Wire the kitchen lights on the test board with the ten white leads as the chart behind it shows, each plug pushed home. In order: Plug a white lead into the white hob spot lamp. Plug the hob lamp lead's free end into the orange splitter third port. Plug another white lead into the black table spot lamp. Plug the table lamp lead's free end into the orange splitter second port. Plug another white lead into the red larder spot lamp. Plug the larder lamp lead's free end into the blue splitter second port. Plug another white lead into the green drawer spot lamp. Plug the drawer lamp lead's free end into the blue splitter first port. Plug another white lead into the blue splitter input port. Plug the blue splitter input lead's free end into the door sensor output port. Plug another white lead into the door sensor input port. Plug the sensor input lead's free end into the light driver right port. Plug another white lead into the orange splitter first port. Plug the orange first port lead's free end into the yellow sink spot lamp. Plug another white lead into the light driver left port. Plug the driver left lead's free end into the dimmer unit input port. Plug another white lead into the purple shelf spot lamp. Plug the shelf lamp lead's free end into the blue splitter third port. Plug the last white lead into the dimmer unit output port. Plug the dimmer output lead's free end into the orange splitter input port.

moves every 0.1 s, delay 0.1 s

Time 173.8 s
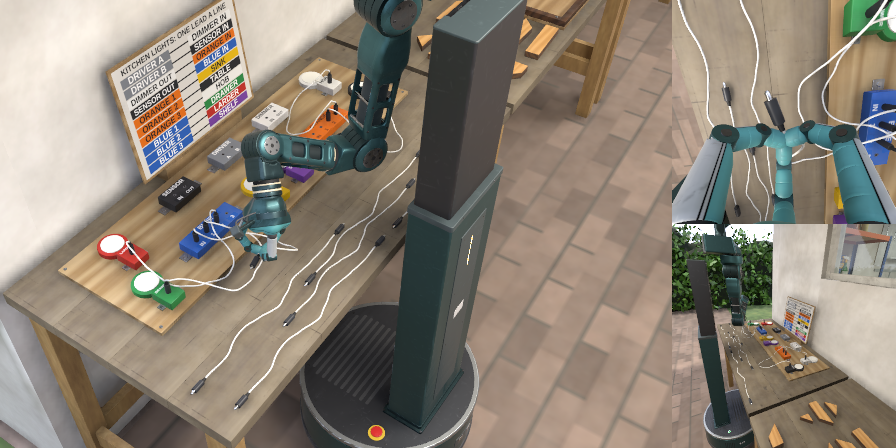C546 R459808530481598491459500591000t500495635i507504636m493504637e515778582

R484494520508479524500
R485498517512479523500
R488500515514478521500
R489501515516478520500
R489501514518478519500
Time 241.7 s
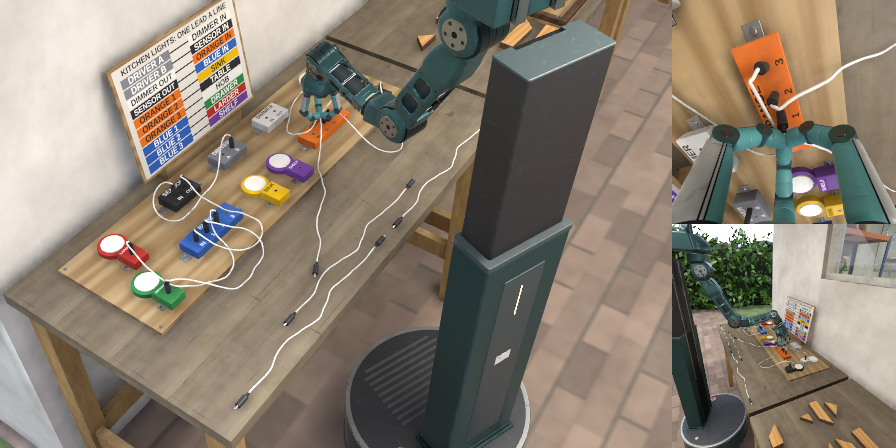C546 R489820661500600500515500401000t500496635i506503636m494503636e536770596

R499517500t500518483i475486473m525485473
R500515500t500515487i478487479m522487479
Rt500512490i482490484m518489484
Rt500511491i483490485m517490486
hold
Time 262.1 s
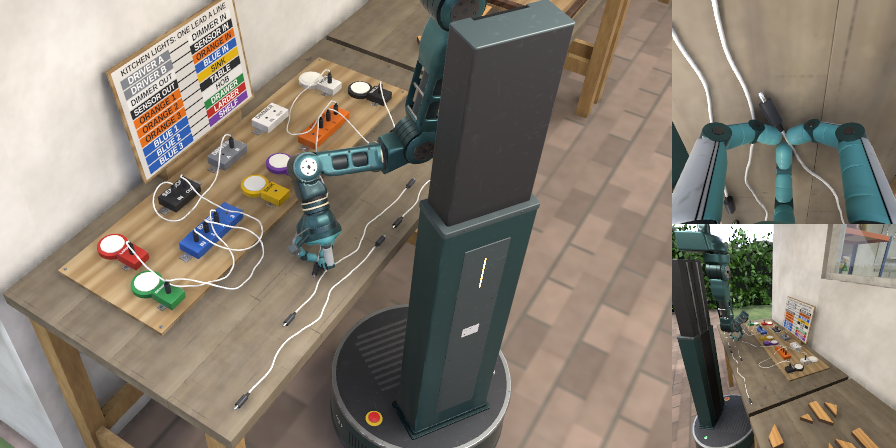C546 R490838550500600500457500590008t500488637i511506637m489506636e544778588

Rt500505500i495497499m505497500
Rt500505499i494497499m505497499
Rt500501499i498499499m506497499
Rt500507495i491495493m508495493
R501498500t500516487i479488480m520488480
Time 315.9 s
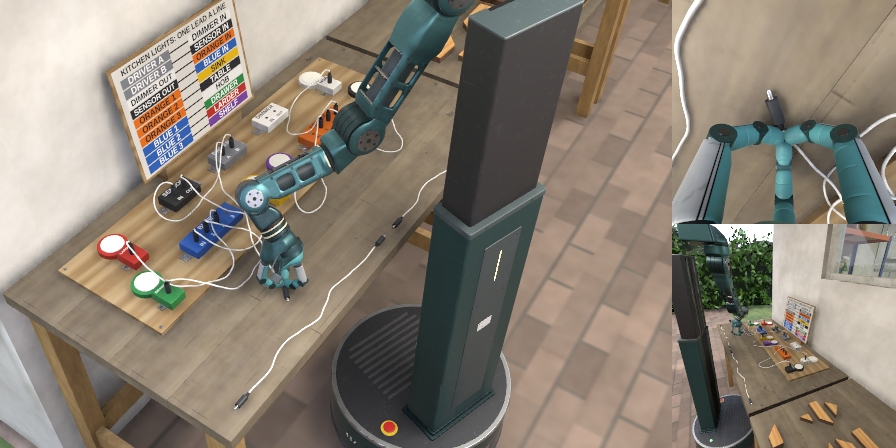C546 R470837532500600499417500556002t500492639i508505639m491505639e511757570

R501493501t500524476i471483463m530483463
R500486502t500526475i470483460m531482460
R500482503t500523477
R499481504i470483462
R499484505
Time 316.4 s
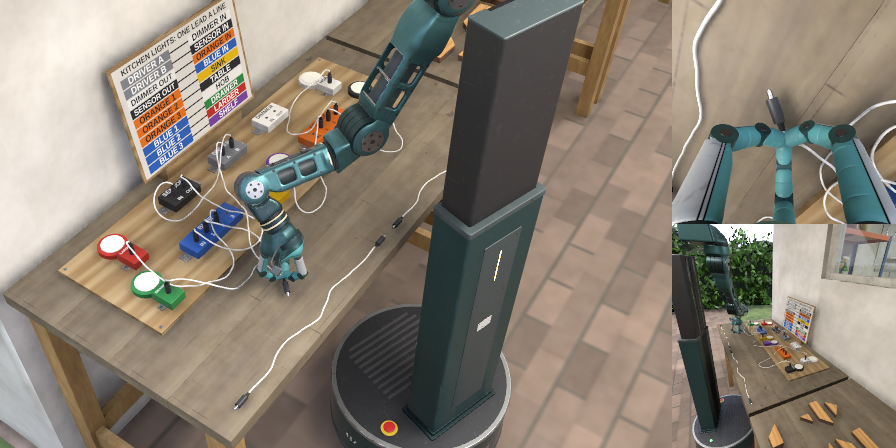C546 R470831533500600499417500556000t500495636i507504637m493504637e513758571

R500491504
R500497501
hold
hold
R500493501498500504500
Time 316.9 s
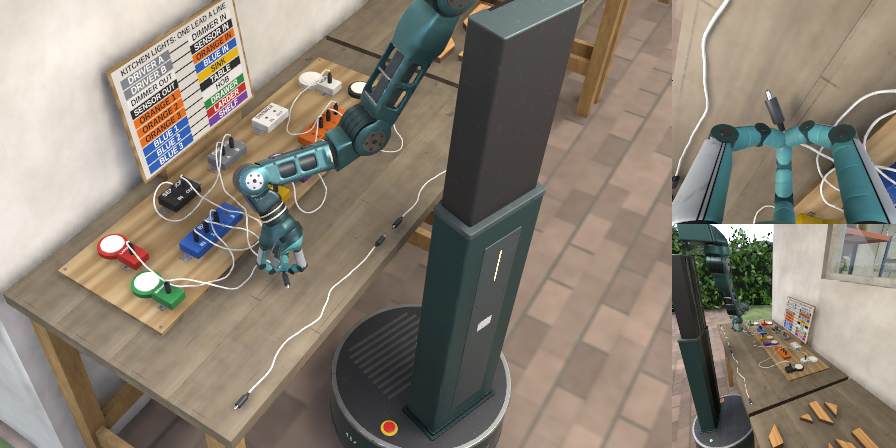C546 R470828535500600500417501556000t500495636i507504637m493504637e515759572

R500484502495500508500
R501474505492501514500
R502465508489502519500
R502461513487503523500
R500459517486504527500
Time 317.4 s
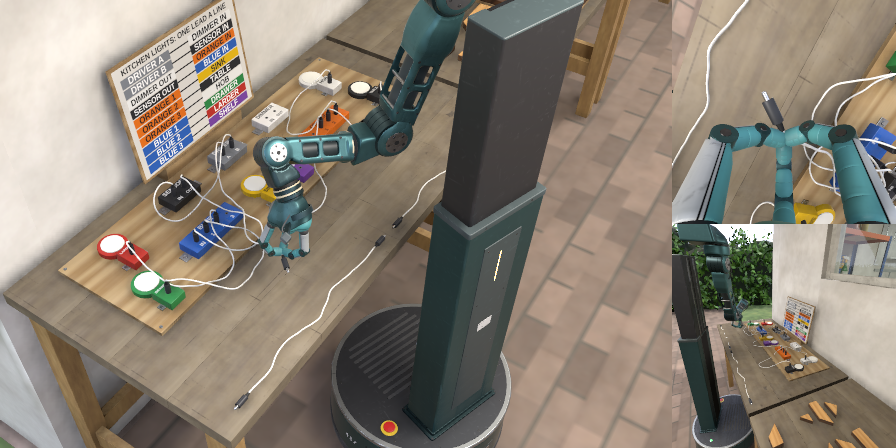C546 R470815537476596486420489558000t500495636i507504637m493504637e527765579

R498454524488502530500
R496451530490499531500
R495452534494497531500
R494454537497497532500
R493455539500498533500
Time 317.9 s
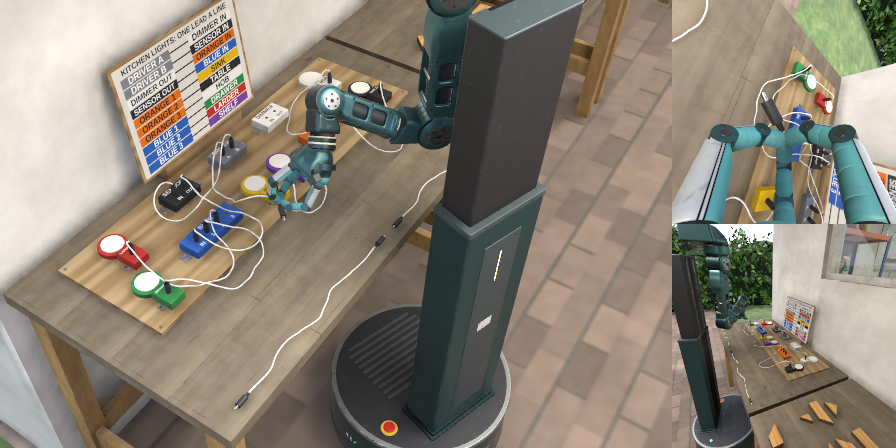C546 R467789551431565469434459562000t500495636i507504637m493504637e553769590

R492456540504498532500
R492457540507497531500
R491458541510497530500
R490457541512496527500
R491458541515496525500
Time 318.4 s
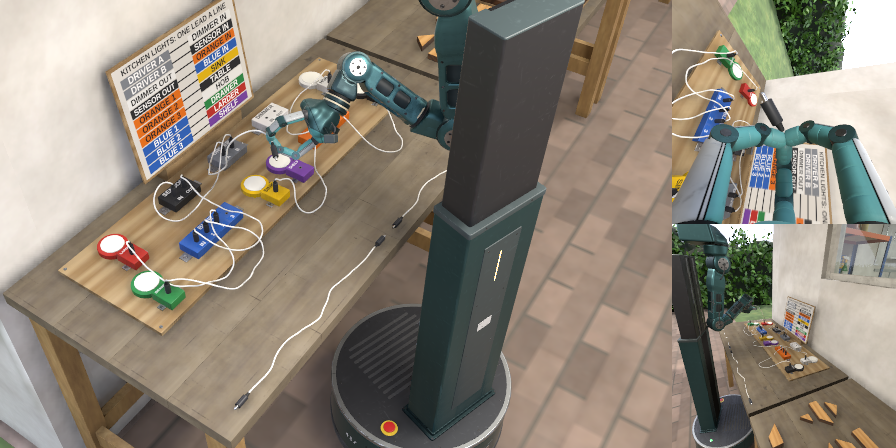C546 R462764573408521468465422552000t500495636i507504637m493504637e566768586

R490461544519496523500
R489467547523497521500
R489478548527498517500
R489491548530500513500
R489505546531501508500
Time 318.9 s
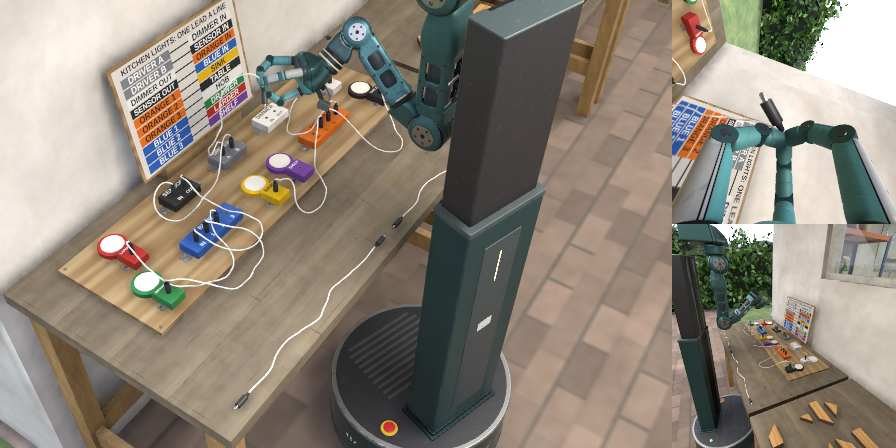C546 R457746598406500465496401512000t500495636i507504637m493504637e553769588

R489517544532500503500
R489529542532497498500
R489538541530494493500
R489543540526490489500
R489544540521486486500
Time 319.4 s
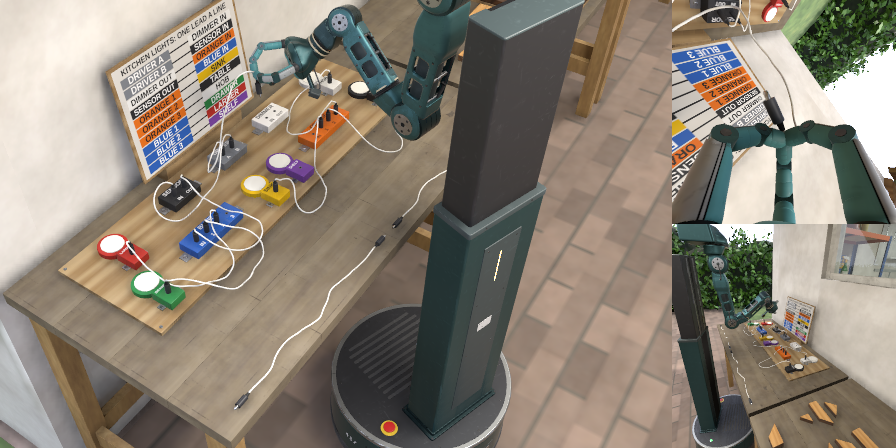C546 R451760622410521462497410456000t500495636i507504637m493504637e544769597

R489545540515484484500
R489545540512482483500
R489545539510482486500
R489545539510482489500
R491546537512483492500
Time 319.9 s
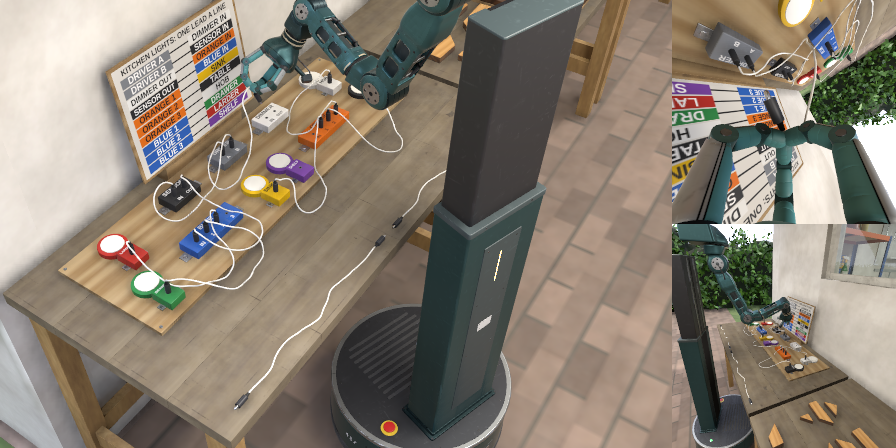C546 R446786644435553446495426433000t500495636i507504637m493504637e527762615

R492547536514485495500
R495547532516487497500
R498545528517488498500
R500534519514491499500
R501522510509495499500
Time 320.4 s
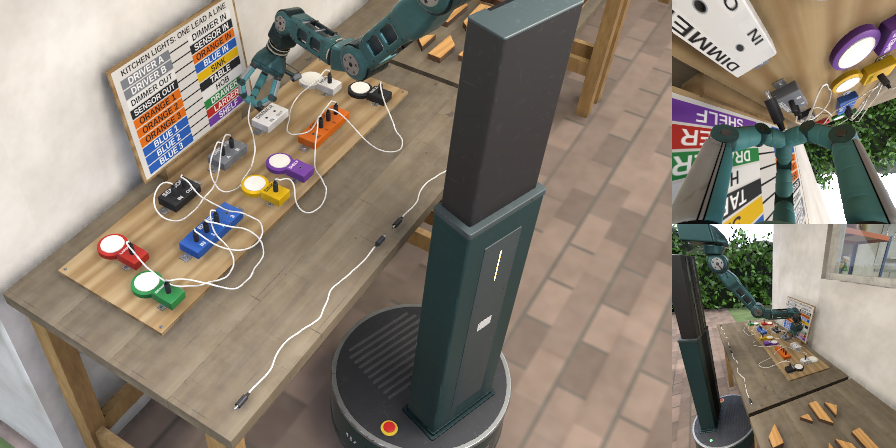C546 R444810661455572447511445417000t500495636i507504637m493504637e516751628

R501512503
R500504501502500500500
hold
hold
R503503502
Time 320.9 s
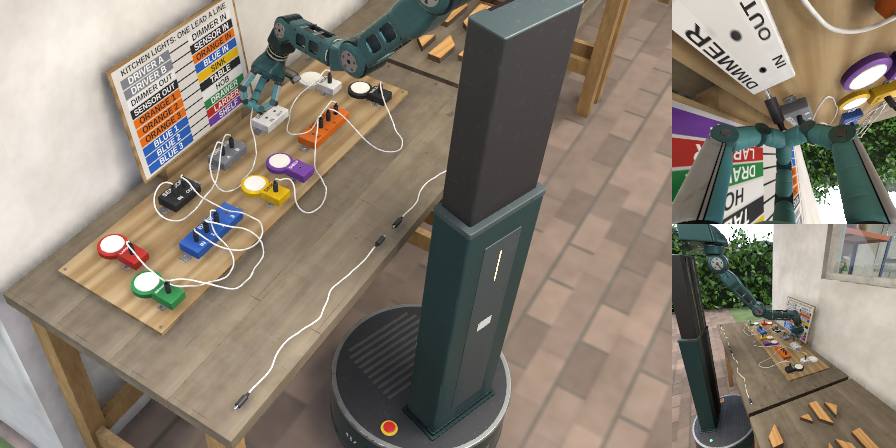C546 R444815663457575450513450414000t500495636i507504637m493504637e515750629

R506505505499500501500
R508506507
R507505507499500501500
R502505502
R497505498
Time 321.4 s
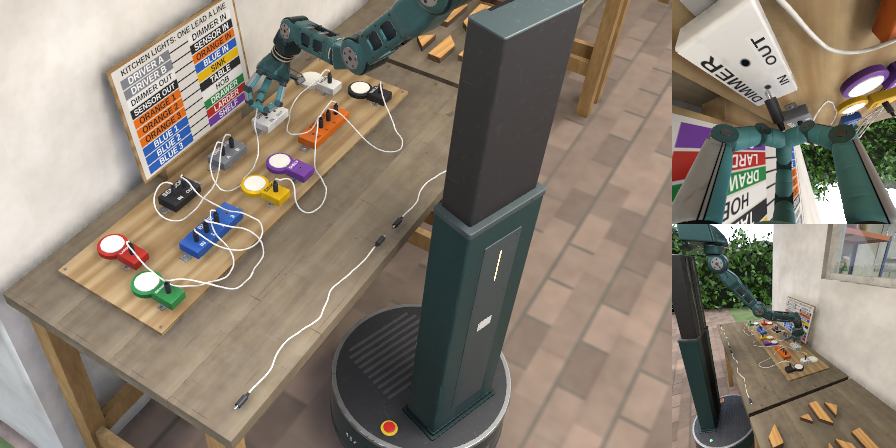C546 R447817666456574449513449415000t500495636i507504637m493504637e516749631

R495505496
R495504497
R498503499502500499500
R501502500503501498500
hold
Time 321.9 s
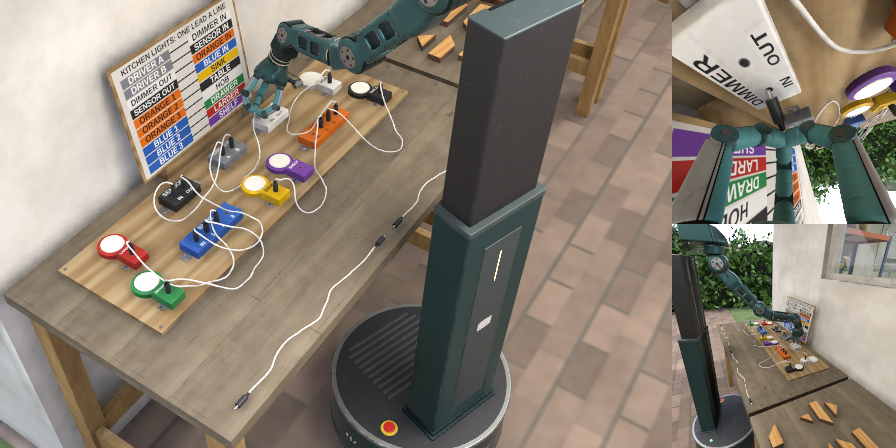C546 R445819665457575450513451414000t500495636i507504637m493504637e514749631

R501500500501500499500
hold
hold
R502500502504500496500
R504500502508500493500
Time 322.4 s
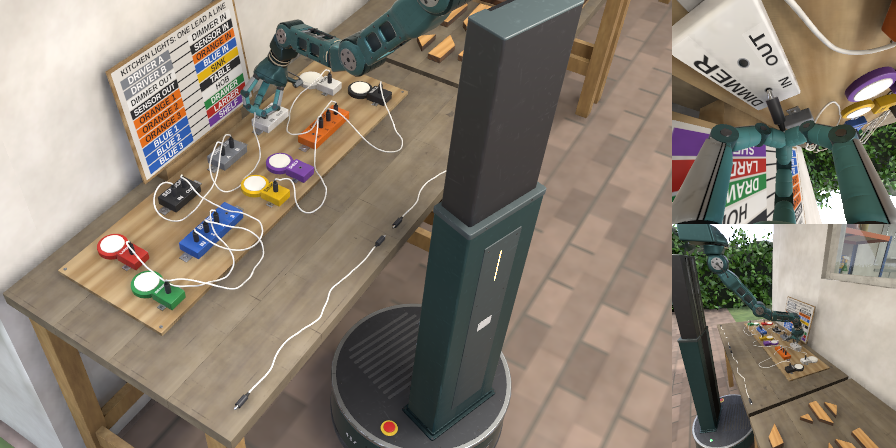C546 R445819665458577452512452413000t500495636i507504637m493504637e515749630

R504500502510500491500
R503500503511500490500
R503501504512500489500
R504501504512500489500
R504501504512500489500
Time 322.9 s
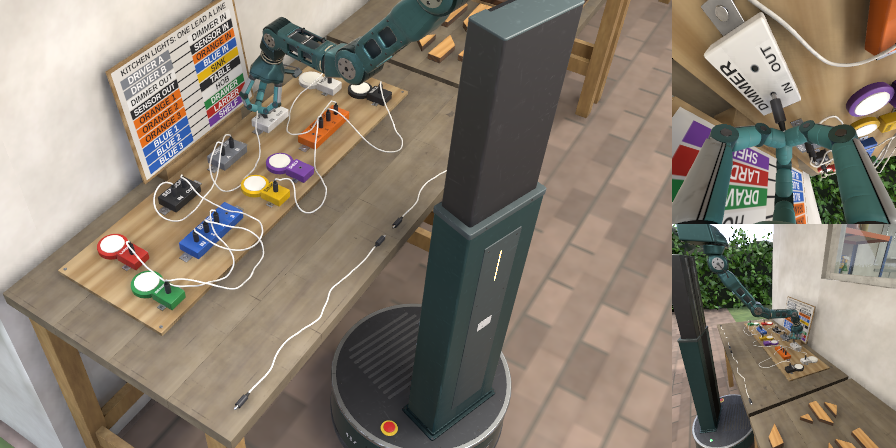C546 R447819667473591469505469405000t500495636i507504637m493504637e513751625

R504502504512500489500
R504503504513500489500
R504504504513500489500
R504505504512500489500
R504506504511500490500
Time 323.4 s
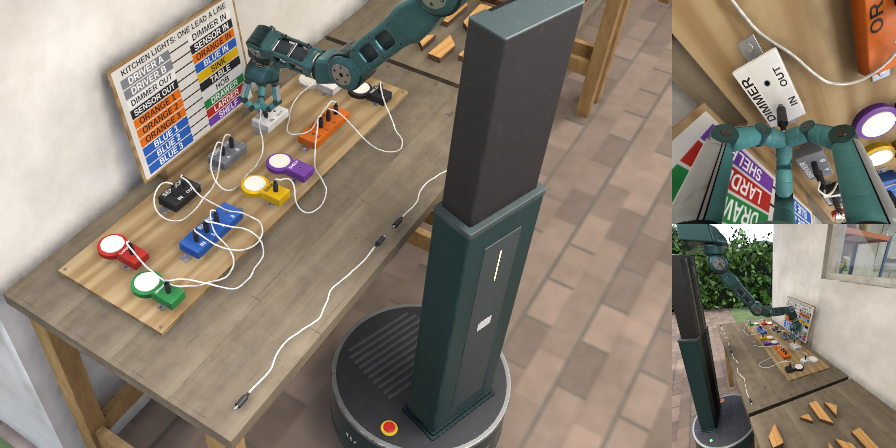C546 R450819670494600494500494400000t500495636i507504637m493504637e507751619

R503505503507500493500
hold
hold
hold
R502506499
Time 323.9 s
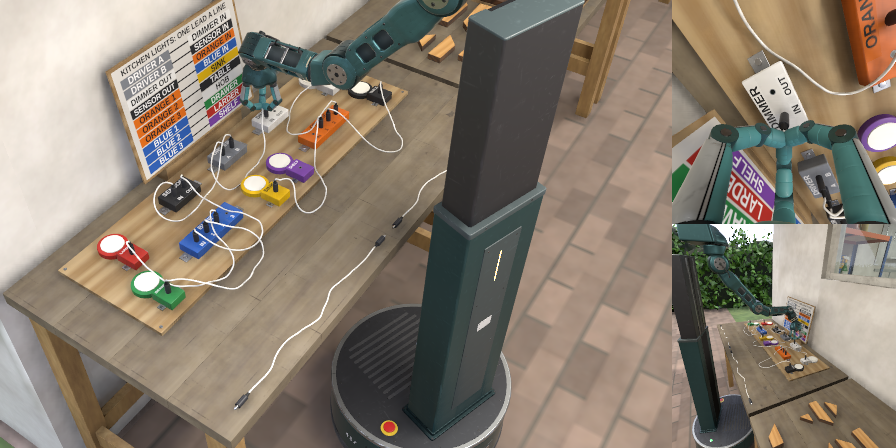C546 R450819671500600501500501400000t500495636i507504637m493504637e505750618

R502509499
R502512499
R502515499m530483462
R502518499
R502519498
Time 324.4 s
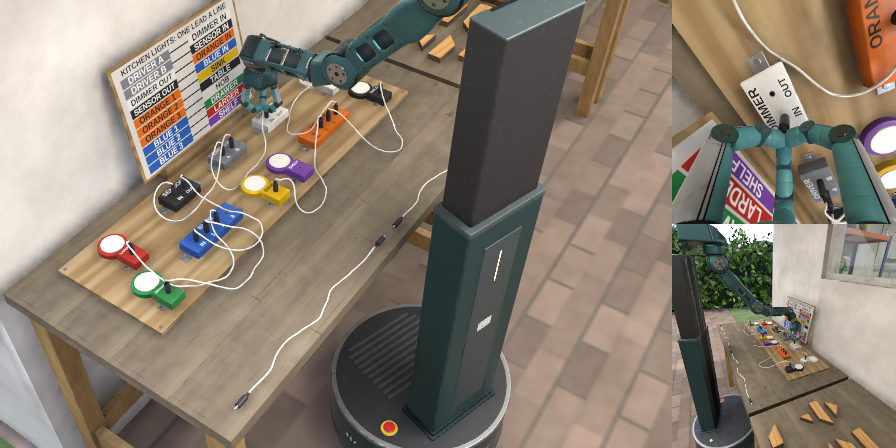C546 R451821671499600501500501400000t500495635i506504636m493504637e505750619

R502515498
Ri470483464m530483463
hold
hold
R503513499
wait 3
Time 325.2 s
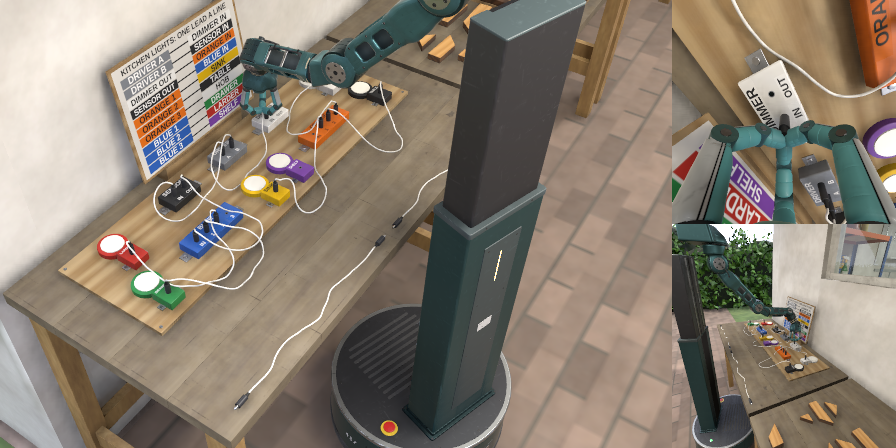C546 R450823671499600502500502400000t500495635i507504636m493504636e504749619

hold
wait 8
R502506499t500521480i471483466m529483465
R500499499t500512488i480489479m520489479
R500500500t500495498i499499495m501499494
R500502500t500485501i510506500m490506500
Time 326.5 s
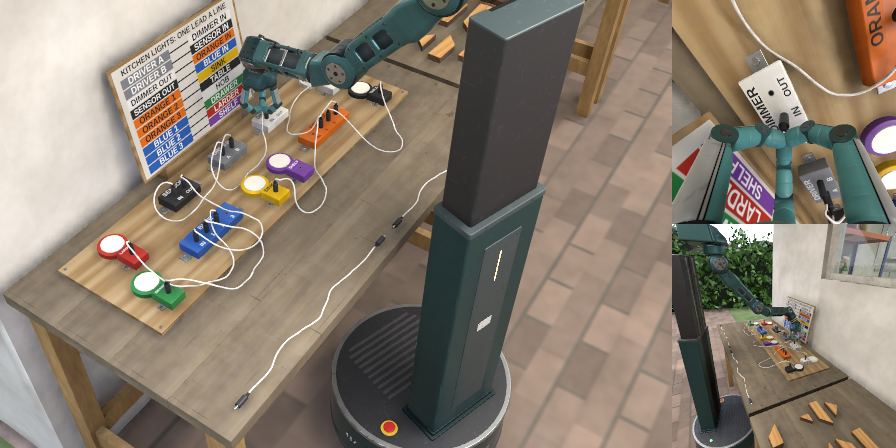C546 R450822671500600501500501400000t500494634i508504636m493504636e505750618

Rt500484503i511507501m488507501
R500499499t500486504i512507503m487508503
R501489496t500496501i510506503m494503501
R504478492499499500500i503502501m499501500
R513478478499495500500t500502500i499499500
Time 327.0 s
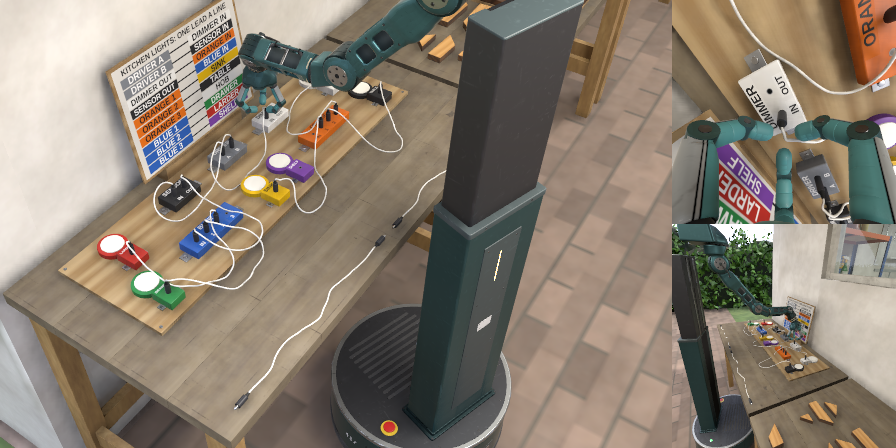C546 R451818670500600500500500400028t500478637i520512637m481511637e506751618

R522485464500491500500t500501500
R529492453500489500500
R532497449500488500500i499499500
R533501447500487500500
R533502447499487499500
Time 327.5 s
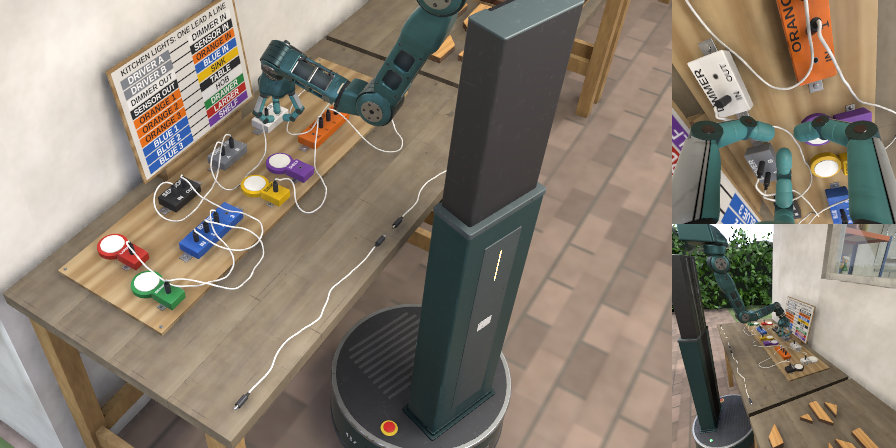C546 R464812648499600501518501402025t500479637i518510637m482511636e524764603

R533501447499487499500
R532501447499487500500
R532501446499487500500
R533501446499487499500
R533501447499487499500
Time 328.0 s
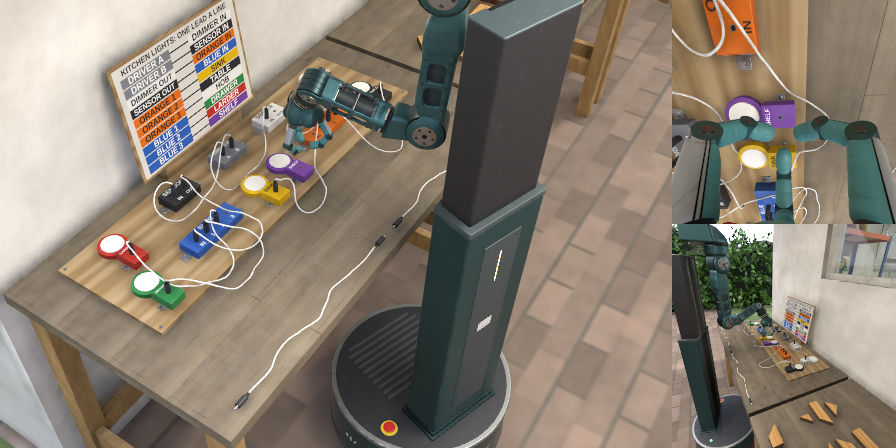C546 R482812619499600501541501409025t500479637i518510637m482511636e550769590

R532502447499487500500
R532502446499487500500
R533501446499487500500
R532501448499487499500
R531501449499487499500
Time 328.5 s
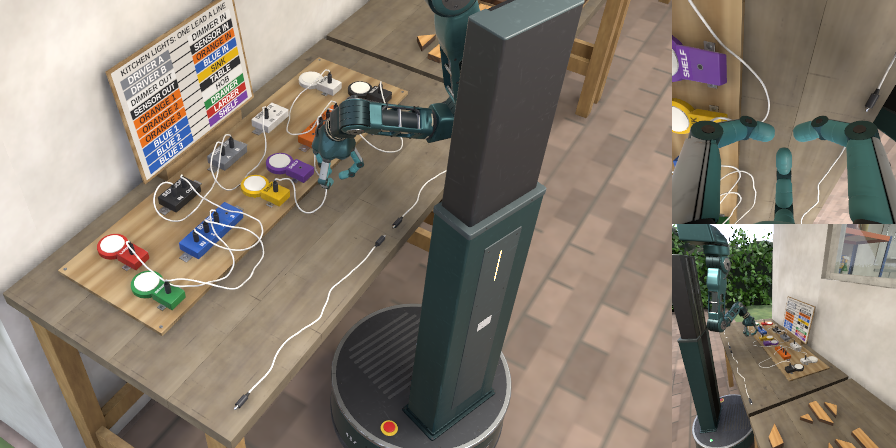C546 R500812590499600501562501422025t500479637i518510637m482511636e572767595

R531503448499488499500
R531506447499488499500
R529514450499487499500
R526524456499488500500
R520525468499491499500
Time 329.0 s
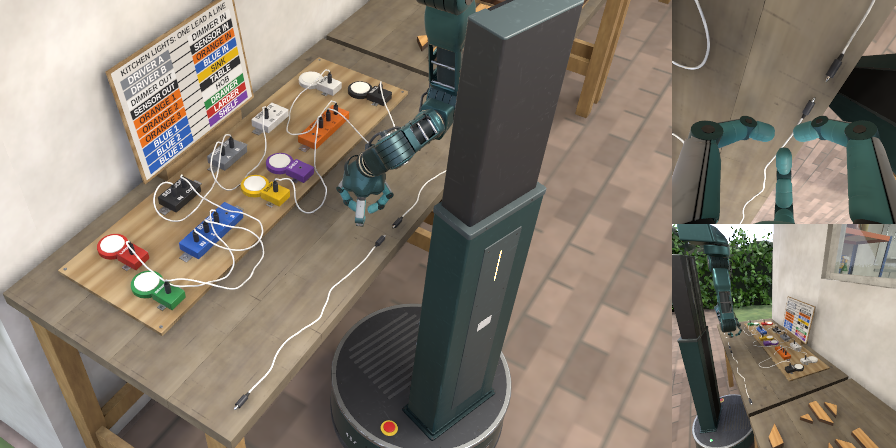C546 R516817563499600501579501438025t500479637i518510637m482511636e564766609

R512521480499494499500
R505513490499497499500
hold
R500501499
hold
hold
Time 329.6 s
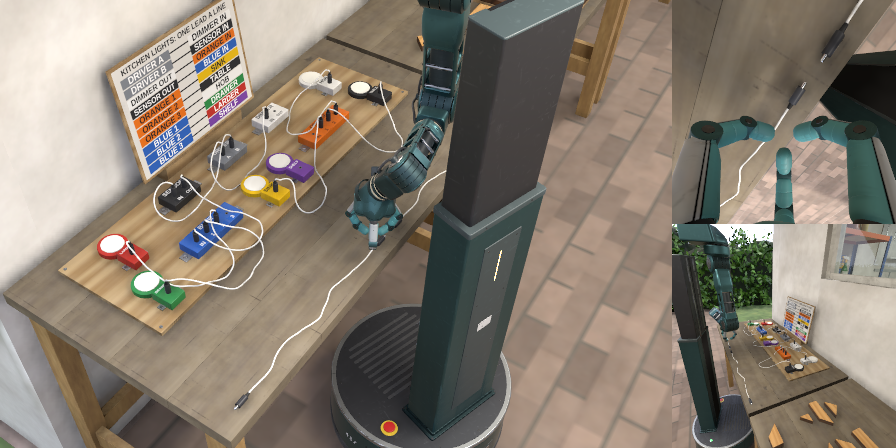C546 R521824556500600500583500445025t500479637i518510637m482511636e558767608

R501506500500499500500
R502516501
R502523502500499500500
R502527501500498500500
R502524501
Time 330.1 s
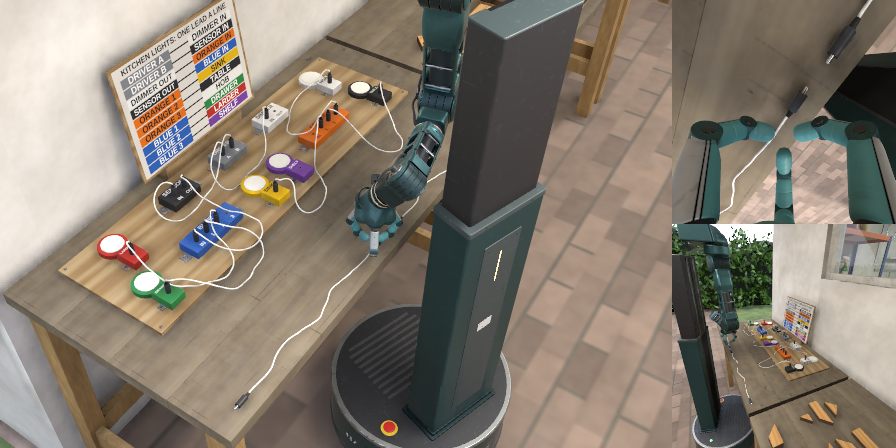C546 R521832556500600500584500446025t500479637i518510637m482511636e558767608

R501516500
R500508500
hold
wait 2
R500500500t500505500i496497500m504498500
R500501500
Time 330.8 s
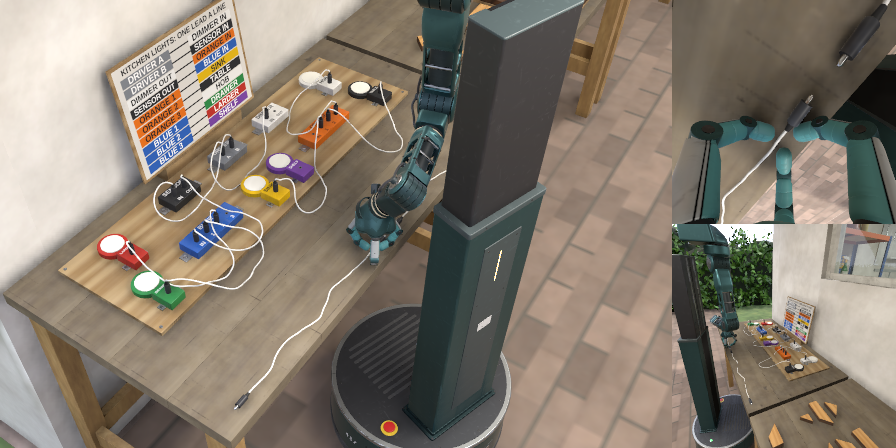C546 R522838556500600500585500447025t500479637i518510637m482511636e558767608

Rt500505500i495497500m504498500
Rt500504500i495497500m504497500
Rt500504500i495497500m504498500
Rt500504500i495497500m504497500
Rt500505500i495497500m504497500
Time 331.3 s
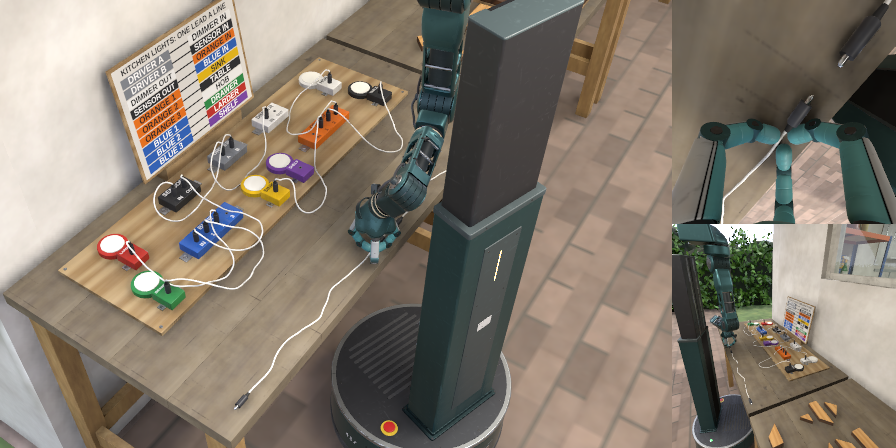C546 R522838556500600500585500447010t500487637i511506637m487507637e558767608

Rt500505500i495497500m505497500
Rt500505499i495497499
Rt500506499i494497499m505497499
Rt500501498i498499498m506497498
Rt500507495i491495493m508495493
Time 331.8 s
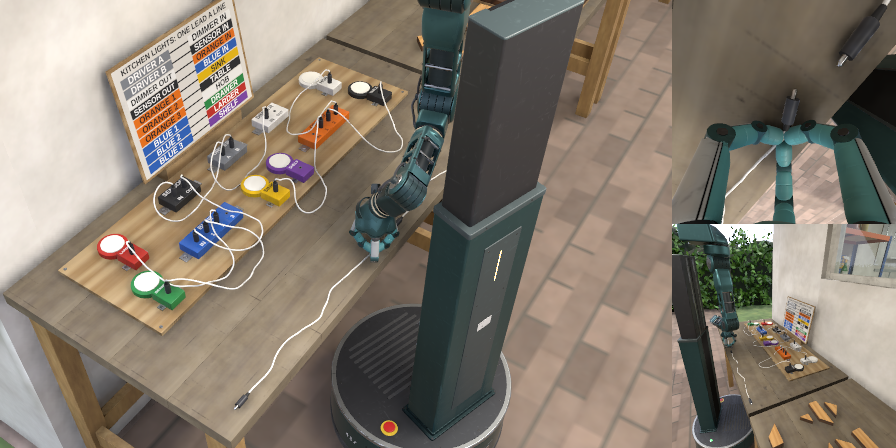C546 R522838556500600500585500447003t500490638i508505639m491505638e558767608

R500498500t500517486i479488479m520488480
R499493500t500524478i471483466m528484466
R499486501t500525475i470483461m530482461
R499482503t500523477i472484464m530483463
R498482504i472484465
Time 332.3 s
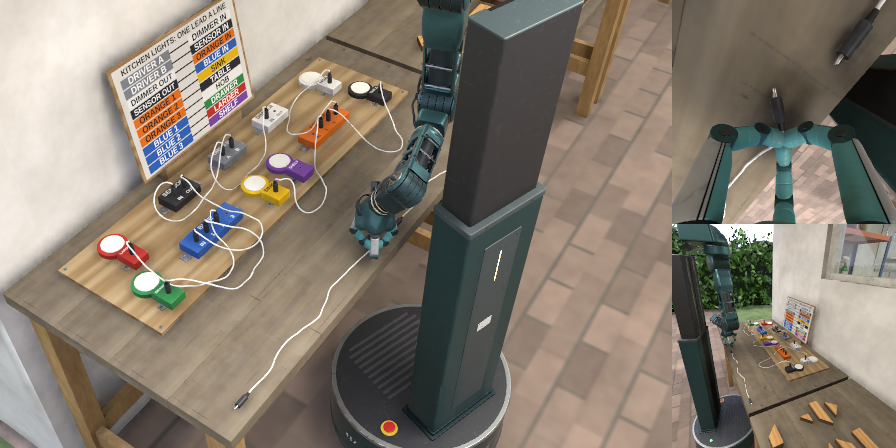C546 R521834556500600500585500447000t500494636i505503635m492505637e558767608

R497484504
R498491503
R499497501
hold
hold
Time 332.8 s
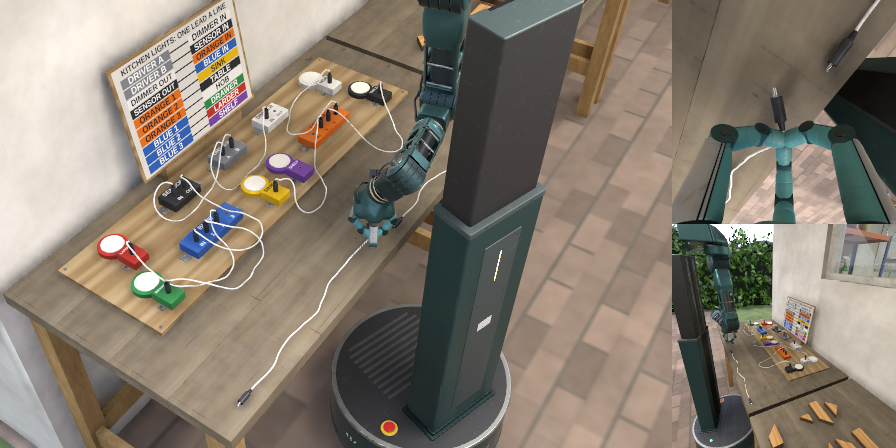C546 R520828558500600500585500447000t500494636i506503636m493504636e559766610

R499487501497502500500i471483464
R498472503495505500500
R494459508492507499500
R489452513490508499500
R481460520490509500500
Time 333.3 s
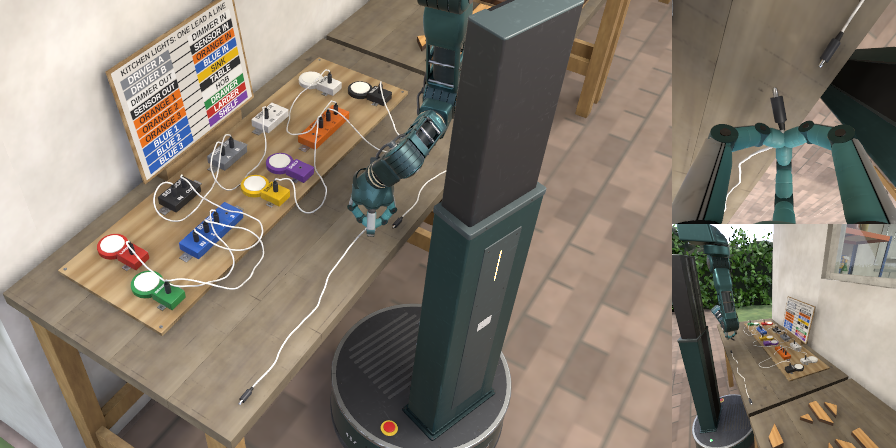C546 R518814560501600491580494441000t500494636i506503636m493504636e565765612

R474473527492508500500
R471486529492507500500
R470495529492507500500
R468499530493507501500
R466500532492508501500
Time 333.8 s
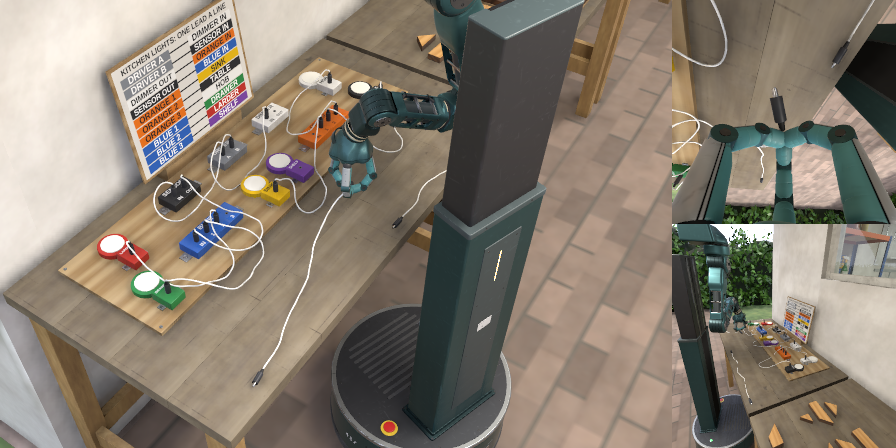C546 R506804572499597475572483432000t500494636i506503636m493504636e576765601

R463501536491509502500
R460501541491509502500
R459502544490510502500
R459504544490510503500
R465513542491510503500
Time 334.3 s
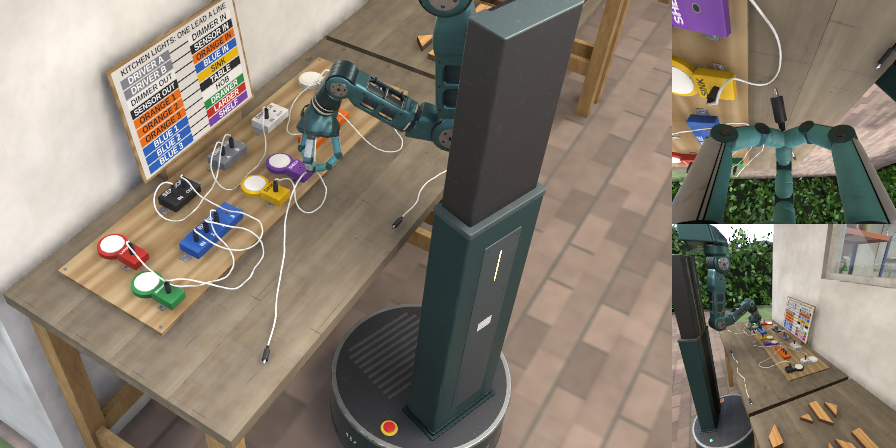C546 R485804592492591459561472426000t500494636i506503636m493504636e561769587

R474524537491509503500
R484527527493508503500
R494522516496506502500
R499513506
R501505501
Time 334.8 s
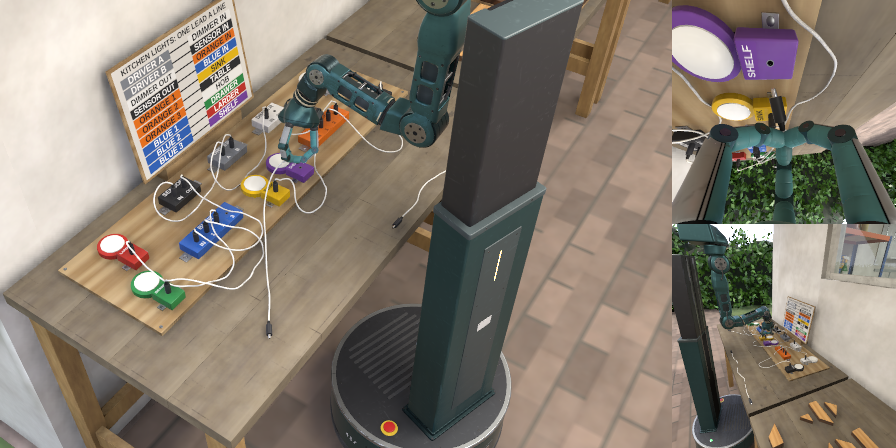C546 R472814609481583448552463423000t500494636i506503636m494504636e548769591

hold
hold
R500500500
hold
R500501501499500500500
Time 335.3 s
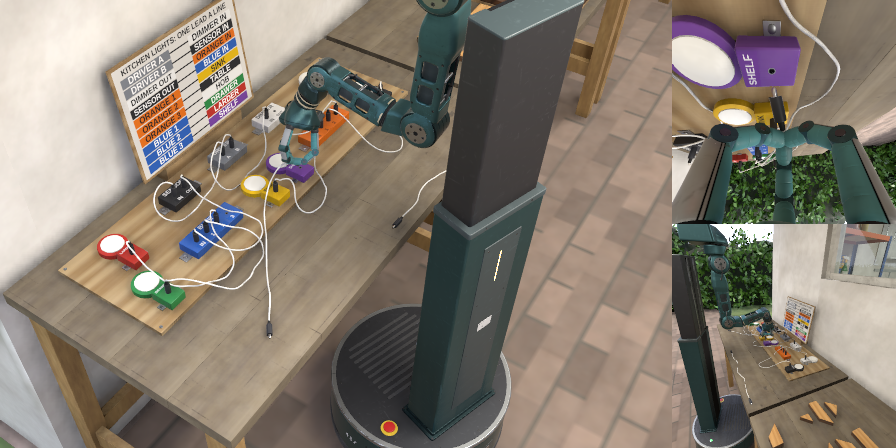C546 R472816609480583448551463422000t500494636i506503636m494504636e549769591

R502503504
R503504507
R504505508499500501500
R503505507
R500505502499501500500
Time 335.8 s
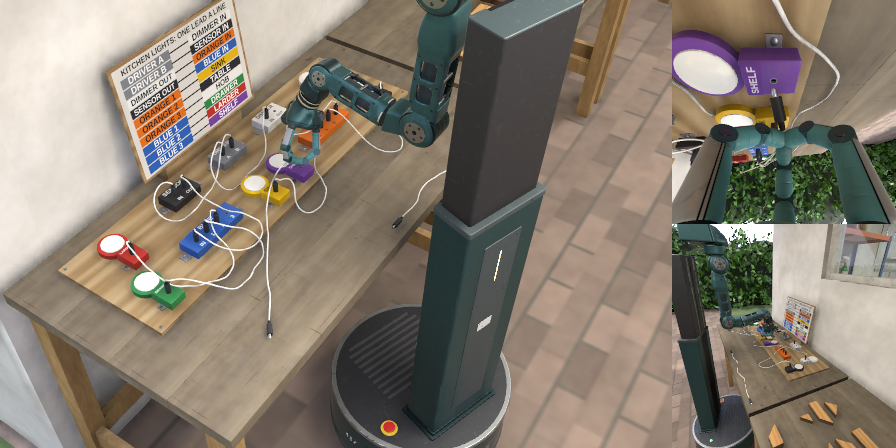C546 R473817612480582447551463423000t500494636i506503636m494504636e548769591

R498505497
R497505495
R498505496501500500500
R499503499502500499500
R501501501503500499500
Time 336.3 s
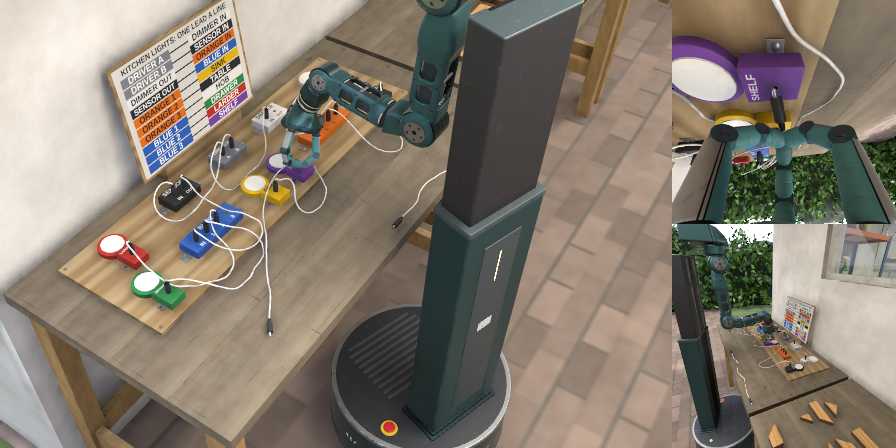C546 R473820611479582447551462422000t500494636i506503636m494504636e548769591

hold
hold
R500501499
R501501498501500499500
R501500501504500498500
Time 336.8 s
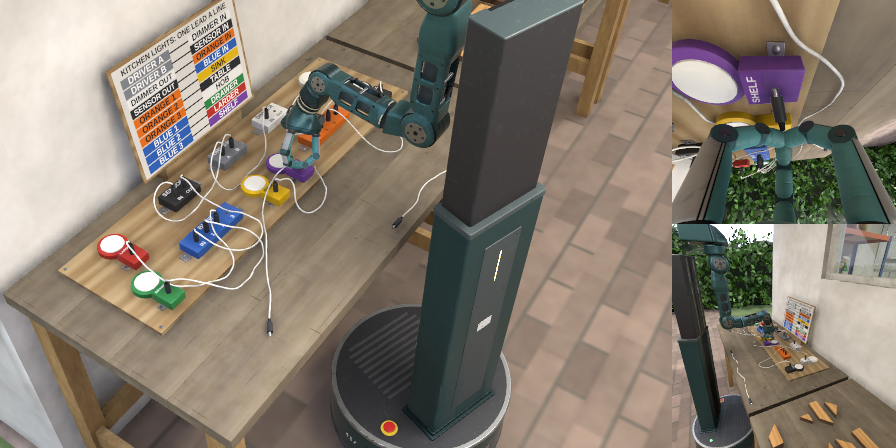C546 R473821611480584449550464422000t500494636i506503636m494504636e549769591

R501498504508500497500
R502498506510500496500
R502499505511500496500
R502499505512500495500
R503501506513500495500
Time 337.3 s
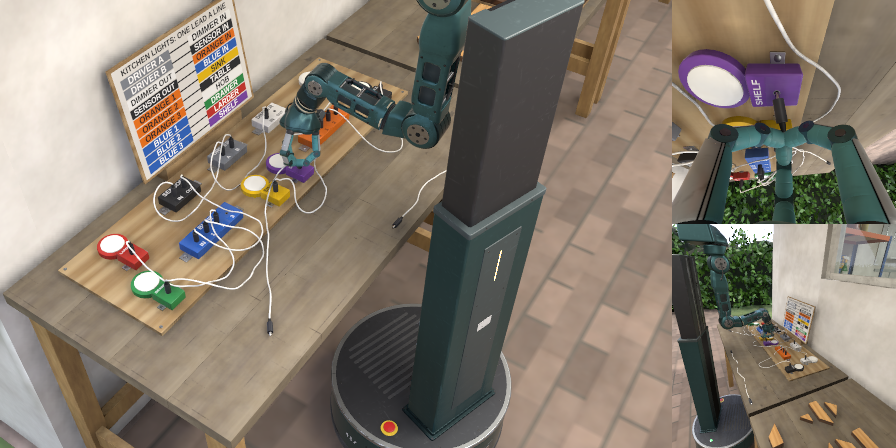C546 R474820613485591461549473417000t500494636i506503636m494504636e549769590

R502502507513500495500
R502503507512500495500
R503504507512500495500
R503505507512500494500
R504506506512500494500
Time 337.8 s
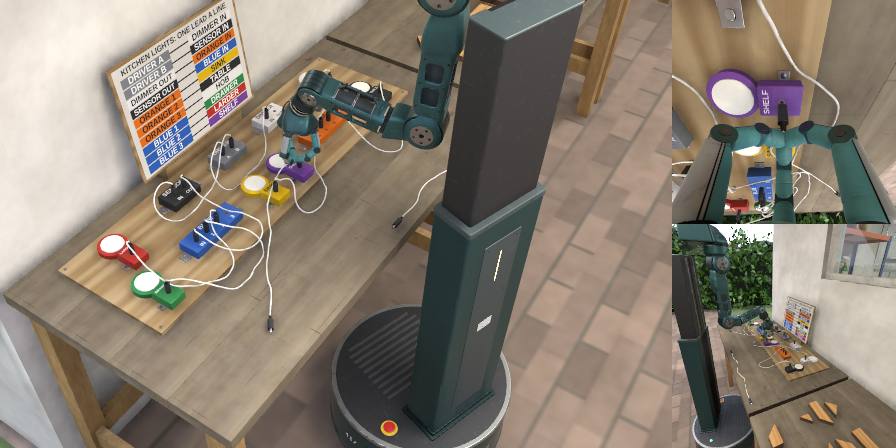C546 R475819617493599484547490412000t500494636i506503636m494504636e549769590

R503507505511500495500
R503506503507500497500
R502505502
hold
hold
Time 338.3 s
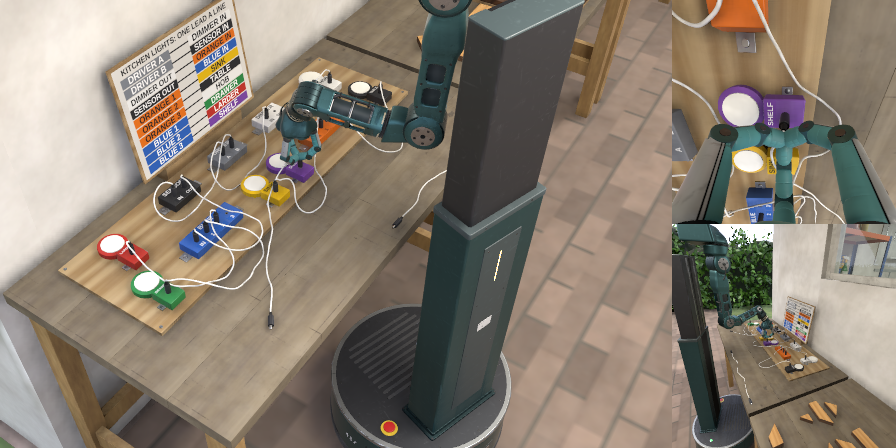C546 R476820619499600500546501411000t500494636i506503636m494504636e549769590

hold
hold
R502506499
R503507498
R503511498
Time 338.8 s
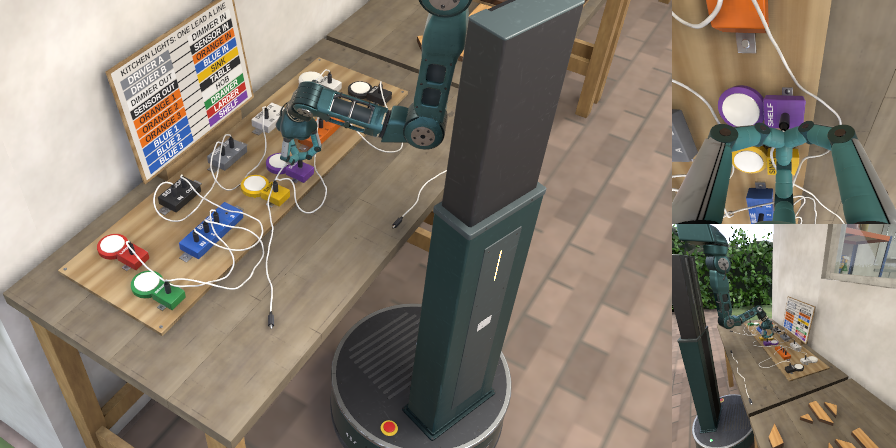C546 R476820619499600501546501411000t500494636i506503636m493504636e549769590

R503514499
R503518499
R502520499m529484465
R502517500499500498500
hold
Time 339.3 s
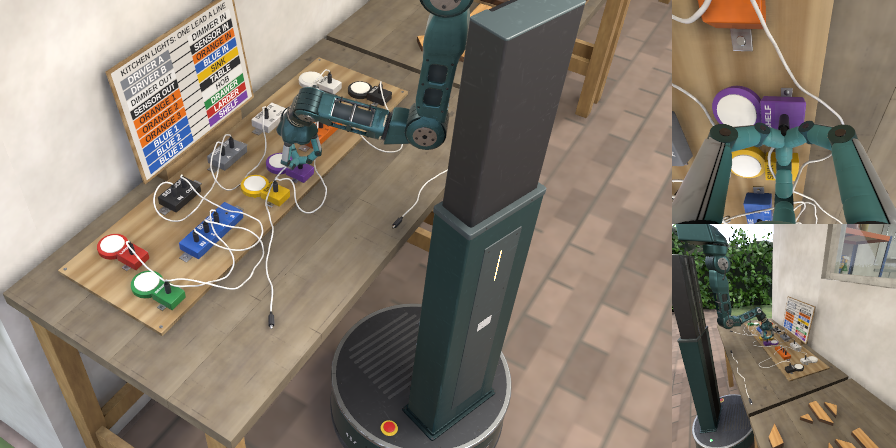C546 R476823619498600501546502411000t500494635i506503636m493504635e549769590

hold
R502507501t500522478i471483465m528484466
R500500501t500515485i478488476m521488477
R500500501t500499496i496498493m504497493
Rt500487501i510506500m491505500
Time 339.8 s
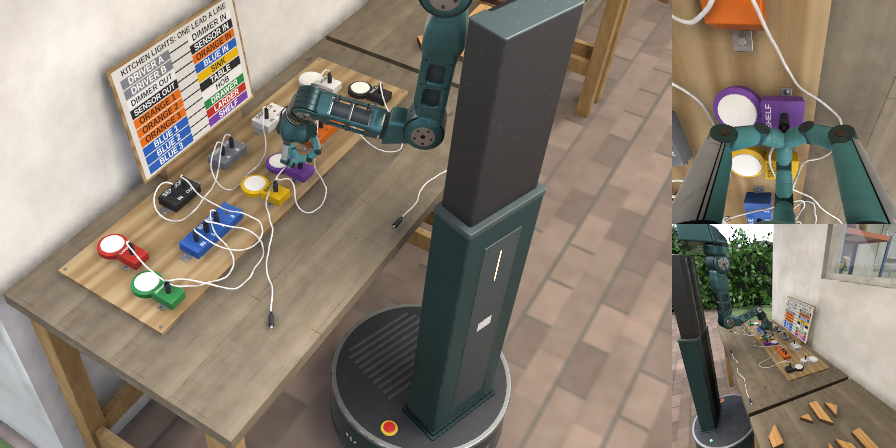C546 R476822619500600501546501411000t500494635i506503636m493504635e549769590

Rt500485503i513507502m488507502
R500500500t500485503i514508503m487507503
R498488498t500493501i507504502m491505503
R494476494499499500500t500499500i502501501m498501501
R482475479500495500500t500502500i499499500
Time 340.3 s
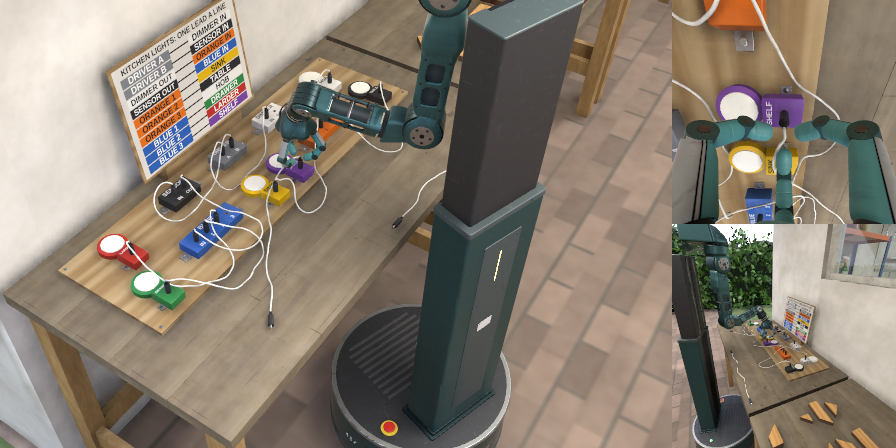C546 R475818618500600500546500411028t500477637i519511636m480511637e548769590

R469480464500492500500m502499500
R462489455500490500500
R460497452499490500500
R460500452499490500500
R460502453500490500500
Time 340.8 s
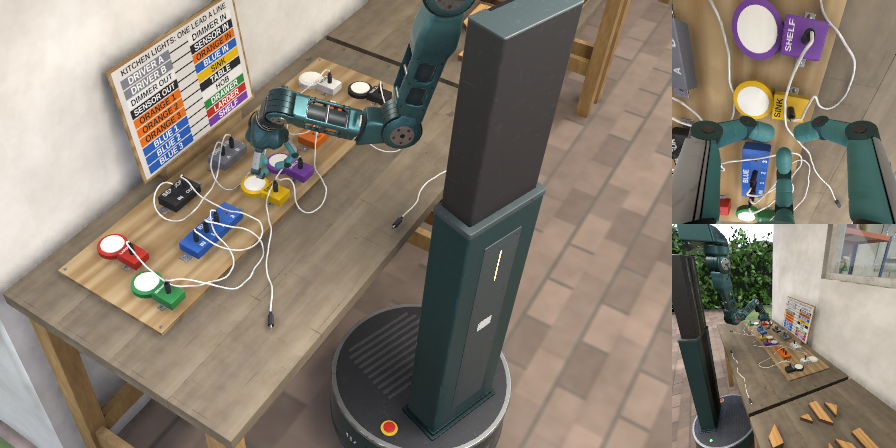C546 R457811597500600500560500420025t500479637i518510637m482510637e535768589

R462509455500490500500
R464516458499490500500
R473521468499492501500
R482523479499494501500
R492523490
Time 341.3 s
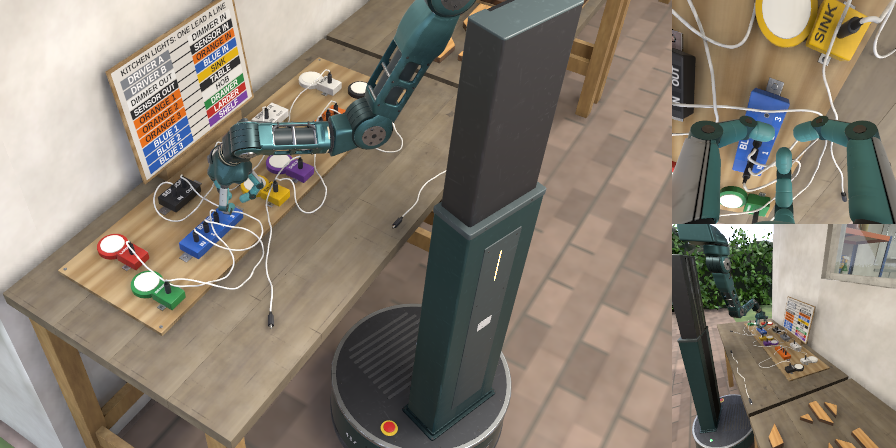C546 R439819576501600501573500431025t500479637i518510637m482510637e517761581

R498521498
R501518501
R501513502
R504507505
R508503510
